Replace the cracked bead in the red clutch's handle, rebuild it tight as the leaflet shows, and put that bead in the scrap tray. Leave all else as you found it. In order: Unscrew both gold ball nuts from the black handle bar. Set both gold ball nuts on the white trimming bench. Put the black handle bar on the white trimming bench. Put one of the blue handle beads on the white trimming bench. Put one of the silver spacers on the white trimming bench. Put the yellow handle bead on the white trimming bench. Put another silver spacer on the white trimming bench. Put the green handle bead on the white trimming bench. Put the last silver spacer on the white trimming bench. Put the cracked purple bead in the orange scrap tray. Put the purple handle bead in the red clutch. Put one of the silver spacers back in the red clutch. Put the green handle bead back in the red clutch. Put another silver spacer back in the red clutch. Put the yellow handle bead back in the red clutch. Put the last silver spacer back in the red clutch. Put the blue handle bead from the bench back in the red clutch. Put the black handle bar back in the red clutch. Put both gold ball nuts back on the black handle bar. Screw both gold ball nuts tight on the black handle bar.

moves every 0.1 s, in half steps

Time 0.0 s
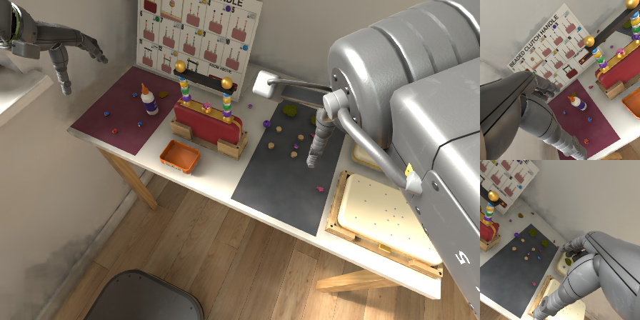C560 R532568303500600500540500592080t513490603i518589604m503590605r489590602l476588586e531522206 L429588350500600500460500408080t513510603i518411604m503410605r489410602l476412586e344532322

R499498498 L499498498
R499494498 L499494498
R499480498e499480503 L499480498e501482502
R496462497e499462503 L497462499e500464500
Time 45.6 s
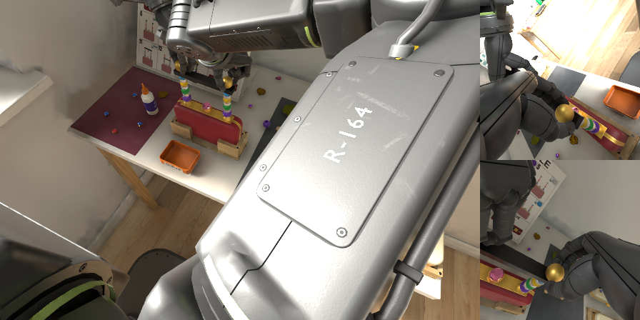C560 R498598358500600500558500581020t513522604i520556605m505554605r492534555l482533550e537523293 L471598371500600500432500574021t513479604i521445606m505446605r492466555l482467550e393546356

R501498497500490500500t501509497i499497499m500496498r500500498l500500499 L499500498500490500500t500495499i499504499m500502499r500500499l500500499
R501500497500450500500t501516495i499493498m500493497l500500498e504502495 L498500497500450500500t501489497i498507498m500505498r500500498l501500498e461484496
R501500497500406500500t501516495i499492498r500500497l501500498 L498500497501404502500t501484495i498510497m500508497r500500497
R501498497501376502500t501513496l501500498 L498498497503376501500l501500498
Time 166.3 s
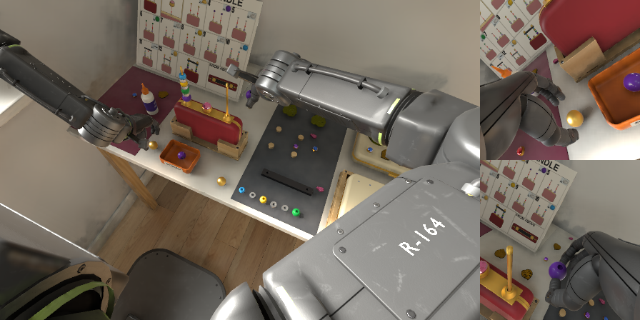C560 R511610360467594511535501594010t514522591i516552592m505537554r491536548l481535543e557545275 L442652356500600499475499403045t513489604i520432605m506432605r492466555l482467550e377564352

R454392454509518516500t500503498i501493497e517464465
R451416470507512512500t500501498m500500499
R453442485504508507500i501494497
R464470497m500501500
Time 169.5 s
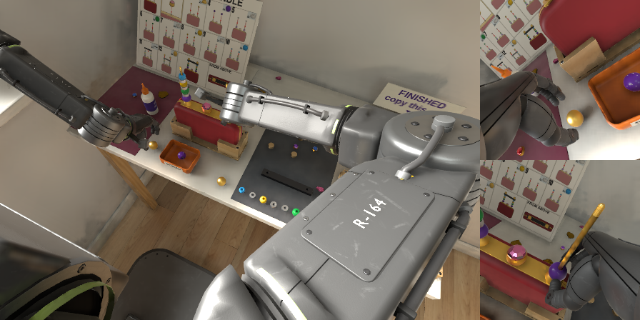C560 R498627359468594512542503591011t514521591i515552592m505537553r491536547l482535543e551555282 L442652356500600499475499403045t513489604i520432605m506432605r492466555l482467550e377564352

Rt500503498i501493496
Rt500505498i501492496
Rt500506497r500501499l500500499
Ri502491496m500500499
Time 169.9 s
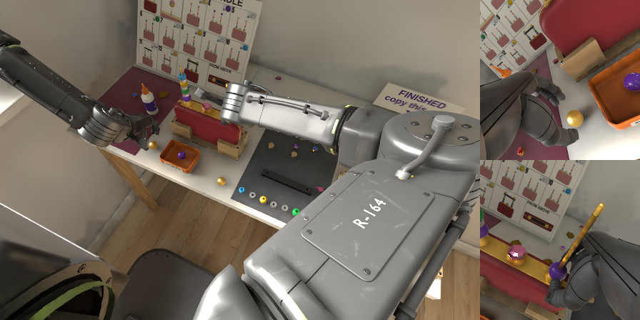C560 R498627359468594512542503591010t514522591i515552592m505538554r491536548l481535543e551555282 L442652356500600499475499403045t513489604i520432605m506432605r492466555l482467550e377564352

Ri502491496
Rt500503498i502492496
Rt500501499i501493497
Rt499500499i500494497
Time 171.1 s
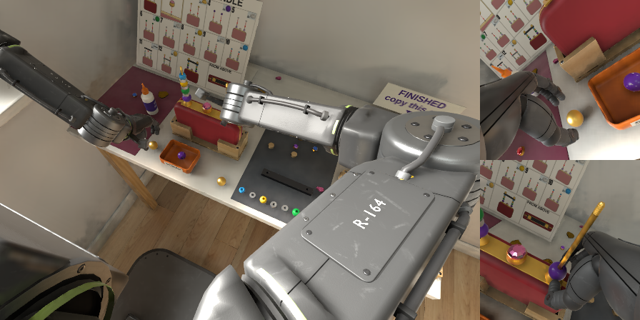C560 R498627359468594512542503591014t514519591i515554592m505537553r492536547l481534543e551555282 L442652356500600499475499403045t513489604i520432605m506432605r492466555l482467550e377564352

Rt499495500i499505500m500500501
Rt499493500i498511500m500499504r500500501l501500501
R499498498t500496499m500499506r500497503l501499504
Rt500500499i499505499m500499506r500498506l501499503
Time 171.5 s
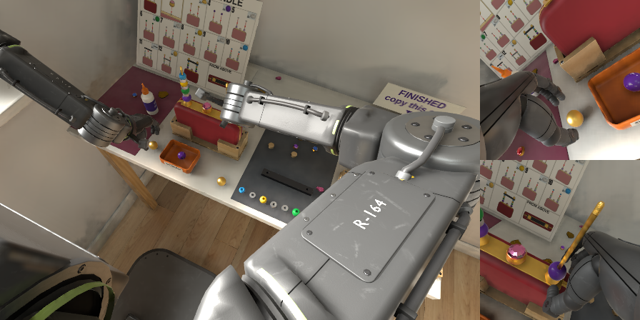C560 R498627359468594512542503591024t513513591i513564592m505536558r492535549l482534545e551555282 L442652356500600499475499403045t513489604i520432605m506432605r492466555l482467550e377564352

Rm500500505r500500504l501499505
Rr500500503
Rm500500502r500500502l500500503
Rm500500501
R501498497r500500502l500500501
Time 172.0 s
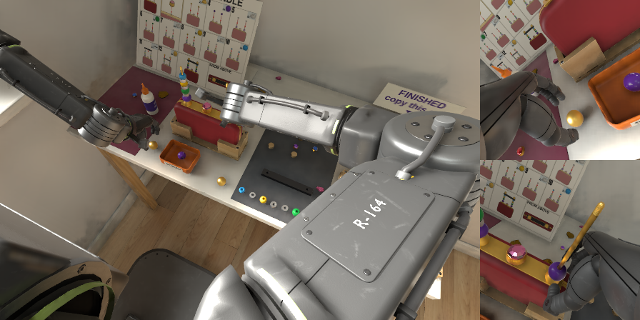C560 R498627359468594512542503591023t513515590i513564591m505536562r492534554l482533549e551555282 L442652356500600499475499403045t513489604i520432605m506432605r492466555l482467550e377564352

R515494490
R535490481
R554498461500494500500
R564514442500484500500r500499500
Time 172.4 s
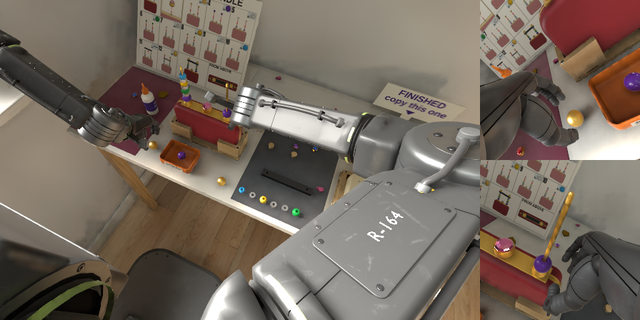C560 R504627355467594511540503591023t513515590i513564591m505536562r492534555l482533550e554554278 L442652356500600499475499403045t513489604i520432605m506432605r492466555l482467550e377564352

R566532425501476502500e544498423
R566546413501470502500e540498420
R565552407501466502500
R564554405503466501500
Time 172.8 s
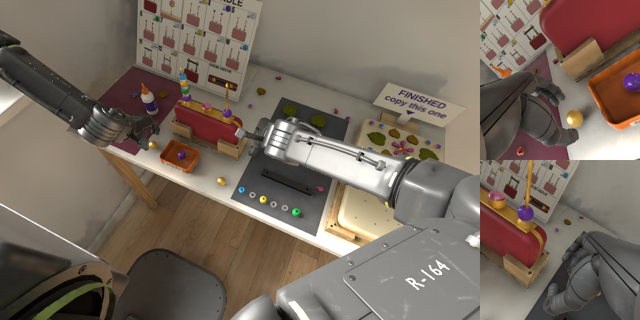C560 R516634340465594506524502597023t513515590i513564591m505536562r492533555l482533550e562554264 L442652356500600499475499403045t513489604i520432605m506432605r492466555l482467550e377564352

R564554405503466501500
R564554405502466499500
R565556407500466500500
R563556408500466500500
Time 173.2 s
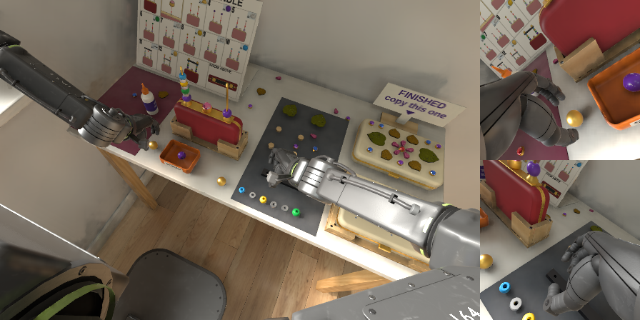C560 R525643326465594501506501600023t513515590i513564591m505536562r492533555l482533550e566553252 L442652355500600499475499403045t513489604i520432605m506432605r492466555l482467550e377564352

R561554409501466502500
R561554411501466502500
R547554428500472500500e500512496
R532552450500482500500e498526497
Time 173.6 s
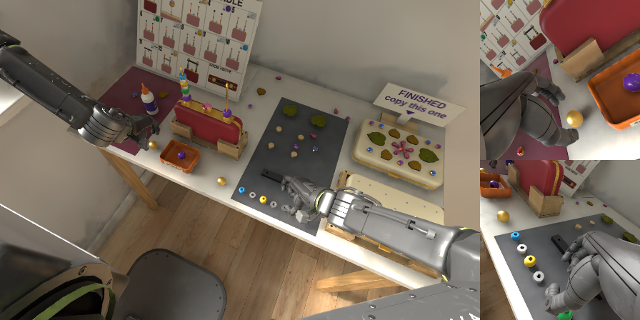C560 R537654310464593495485500599023t513515590i513564591m505536562r492533555l482533550e566552248 L442652356500600499475499403045t513489604i520432605m506432605r492466555l482467550e377564352

R515538473e497530499
R505520488e498518497
R500506496499498498500e499508498
Re499502503
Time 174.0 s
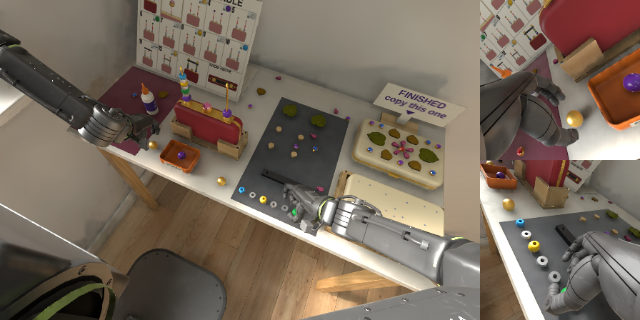C560 R538658308465593494482500598023t513515590i513564591m505536562r492533555l482533550e566556247 L442652356500600499475499403045t513489604i520432605m506432605r492466555l482467550e377564352

hold
hold
hold
R497512502t501504500i501496500
R495524503t501509500i501490501
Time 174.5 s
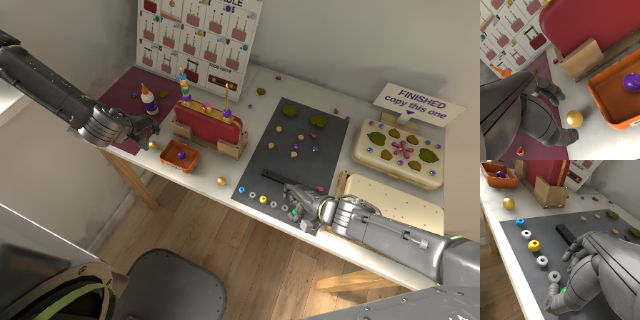C560 R538658308465593494482500598023t513515590i513564591m505536562r492533555l482533550e566556248 L442652356500600499475499403045t513489604i520432605m506432605r492466555l482467550e377564352

R496532500t501511500i501489501
R497530499i501493500
R497520499t501506500i501495500
Rt500496500i500498499
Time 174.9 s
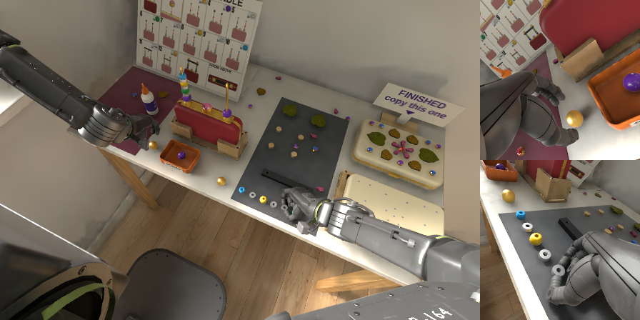C560 R538663308465593493482500598007t515525590i515553591m505536562r492533555l482533550e565560249 L442652356500600499475499403045t513489604i520432605m506432605r492466555l482467550e377564352

Rt499496499i500496498m500500499r500501499l500500499
Rt499500499i501493497m500500497r500500497l501500498
Rt500502499
Rt500505500i501493499m500500497r500500498l501500498
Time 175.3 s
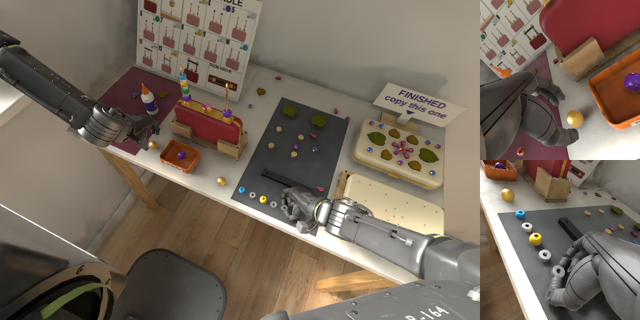C560 R537663309465593494482500598007t515524589i515550590m505536559r492534553l482533548e565561249 L442652356500600499475499403045t513489604i520432605m506432605r492466555l482467550e377564352

Rt500505499i501493498m500500497r500500498l500500498
R498500497t500505499i501491498r500500498
R497482499500502500500t500506498i502491497m500500497r500500498l500500498
R493458504500504500500
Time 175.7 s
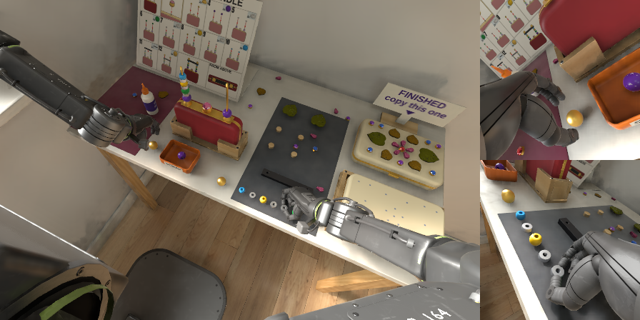C560 R538663308465593494482500598006t515525590i515550592m506536557r492533551l482533546e565560249 L442652355500600499475499403045t513489604i520432605m506432605r492466555l482467550e377564352

R481430524500510500500t500505497m500500498r500500498l500501498
R466412542500516500500t500504498i500493497m500501498r500500498
R455404559500522500500t500505497i500492496r500501498l500501498
R449402569500526500500t500506497
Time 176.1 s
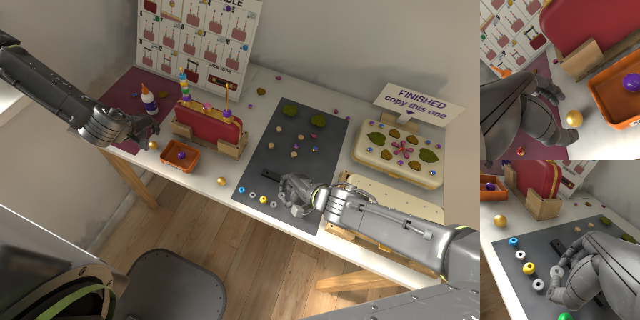C560 R533649315465594497491500600006t515525591i515550592m506537554r492534548l482534544e566551249 L442652355500600499475499403045t513489604i520432605m506432605r492466555l482467550e377564352

R447402573501528502500t500505497m500501499l500501499
R445402574501528502500r499501499
R446402571501528502500e494470526
R444402572500528500500e494484526
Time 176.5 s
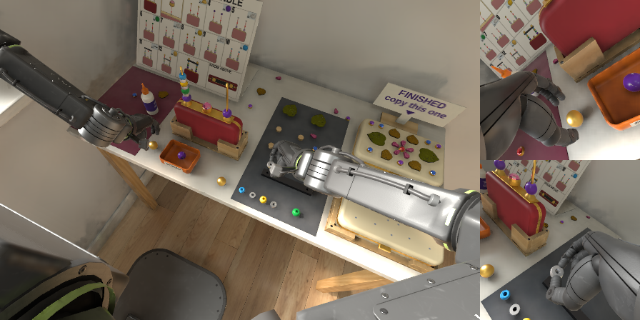C560 R524632328464593503508500600006t515525591i515550592m506538553r491535547l482535543e566544252 L442652356500600499475499403045t513489604i520432605m506432605r492466555l482467550e377564352

R446402571500528500500e495498523
R446402571500528500500t500504498i501493496r500501499
R446402571501528502500
R446402571501528502500
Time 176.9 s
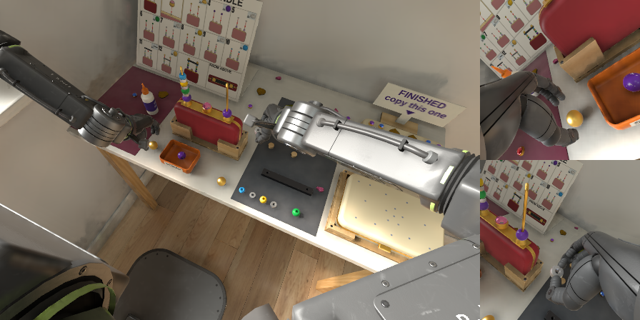C560 R516616341465593508524500597006t514525591i515550592m506538553r491536547l482535543e564542258 L442652356500600499475499403045t513489604i520432605m506432605r492466555l482467550e377564352

R444402572501528502500
R445408569500528500500e462456576
R446428560502522499500e460460572
R449454544502514499500
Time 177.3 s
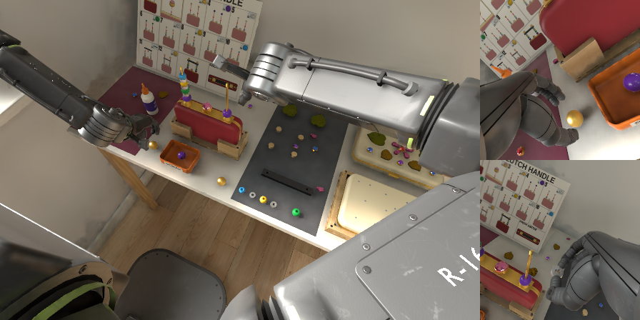C560 R506600353467593514540501592006t514525591i515550592m506538553r491536547l482535543e559536270 L442652356500600499475499403045t513489604i520432605m506432605r492466555l482467550e377564352

R463476525
Rt500503498i501494497
R496496500t500501498i501496498
Rt500500499i501497499m500499502r500500502l500499501
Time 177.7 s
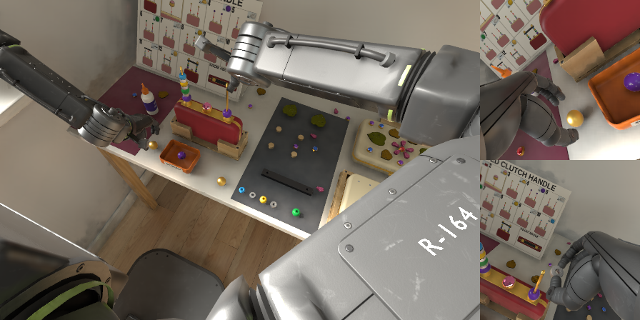C560 R502598357467593515542500591007t515525591i515550592m506538553r491536547l482535543e556534275 L442652356500600499475499403045t513489604i520432605m506432605r492466555l482467550e377564352

Rt500501499l501499502
Rt500502499i501496498m500499502
R492500502498500497500t500504499i500495498
R483500510496500489500
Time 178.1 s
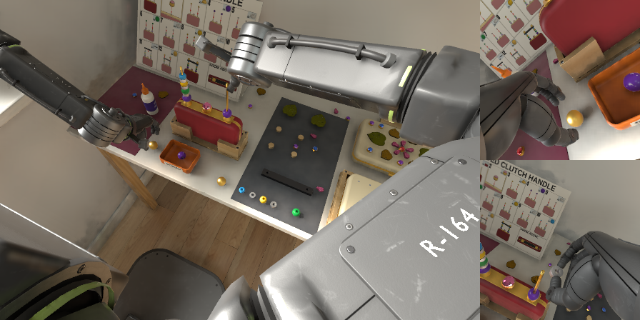C560 R502598357468593515542500591006t515524591i515550592m506537555r491536549l482534545e555534275 L442652356500600499475499403045t513489604i520432605m506432605r492466555l482467550e377564352

R477504513495500487500
R478508510t500503498
R485514506497500495500
R492516502t500502498m500500501r500499501
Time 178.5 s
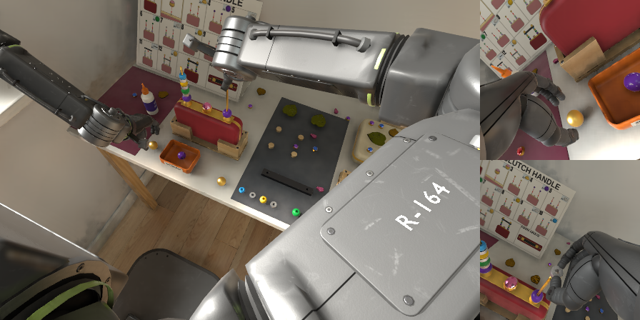C560 R499599359473596512542500591006t514524591i515550592m506537555r491536549l482534545e552533281 L442652356500600499475499403045t513489604i520432605m506432605r492466555l482467550e377564352

R497524499
R498534497t500501499m500500501l500500501
R501550497t500502499m500500501r500500501
R499566498e497538511
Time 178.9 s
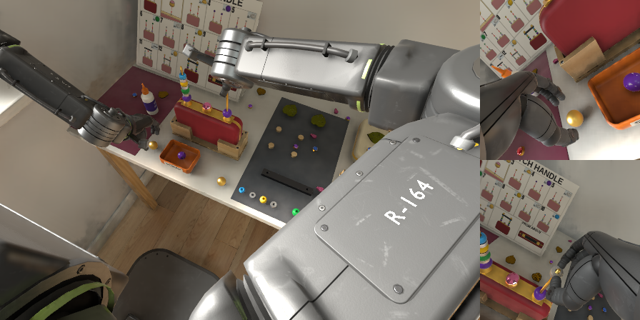C560 R498605359474596512542500591006t515524591i515550592m506537556r492535550l482534545e551537282 L442652356500600499475499403045t513489604i520432605m506432605r492466555l482467550e377564352

R499576498e495546512
R499580498e493548513
R500572496e493546513
R501556497
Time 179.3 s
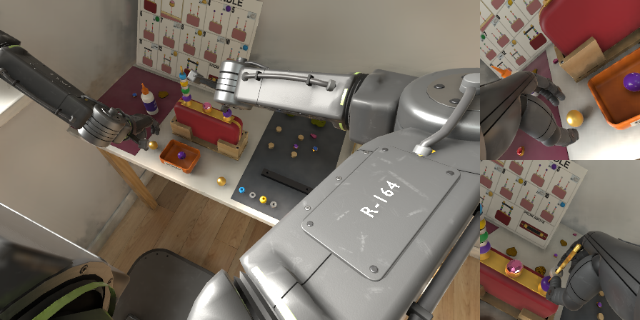C560 R498618359474596512542500591006t514524591i515549592m506537556r492535550l482534546e550545284 L442652356500600499474499403045t513489604i520432605m506432605r492466555l482467550e377564352

R500538496
hold
hold
hold
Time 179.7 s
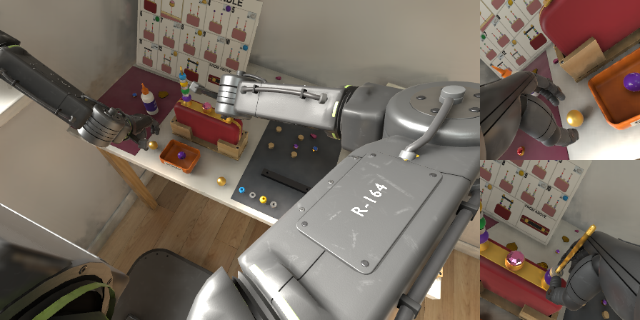C560 R498623359474596512542500591006t515524591i515550593m506537556r492535550l482534546e550548285 L442652356500600499475499403045t513489604i520432605m506432605r492466555l482467550e377564352

Ri501497499
Rt500501500i500499500
Rt500499500i500501500
Rt500498500
Rt500497500i500502500
Rt500497500i500502500
Rt499494500i499507499m500500501r500500501l500500501
